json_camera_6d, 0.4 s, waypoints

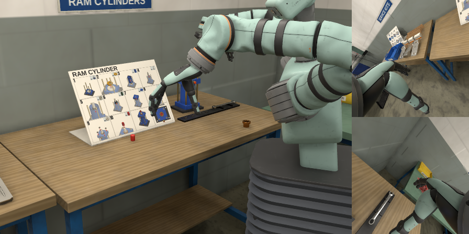R 214 -264 1781, -1 95 32, 81 -18 55, 81, tips 13 -24 96, 18 102 96, 4 103 97. L -1 -15 852, -2 94 33, 100 1 2, 81, tips 13 10 103, 18 -89 104, 3 -90 105. Base. Camera 576, 1 -94 -33
{"right": {"position": [0.214, -0.264, 1.781], "rotation": [-0.582, -0.271, 0.767, 0.813, -0.179, 0.554], "gripper": 0.081, "thumb": [0.013, -0.024, 0.096], "index": [0.018, 0.102, 0.096], "middle": [0.004, 0.103, 0.097]}, "left": {"position": [-0.001, -0.015, 0.852], "rotation": [-0.017, -0.329, 0.944, 1.000, 0.009, 0.021], "gripper": 0.081, "thumb": [0.013, 0.010, 0.103], "index": [0.018, -0.089, 0.104], "middle": [0.003, -0.090, 0.105]}, "base": [0.000, 0.000, 0.000]}

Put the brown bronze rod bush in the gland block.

{"right": {"position": [0.214, -0.264, 1.783], "rotation": [-0.582, -0.271, 0.767, 0.813, -0.180, 0.554], "gripper": 0.081, "thumb": [0.012, -0.024, 0.096], "index": [0.018, 0.103, 0.096], "middle": [0.004, 0.103, 0.097]}, "left": {"position": [-0.001, -0.015, 0.853], "rotation": [-0.017, -0.329, 0.944, 1.000, 0.008, 0.021], "gripper": 0.081, "thumb": [0.013, 0.010, 0.103], "index": [0.018, -0.089, 0.104], "middle": [0.003, -0.090, 0.105]}, "base": [-0.071, -0.073, -0.006]}
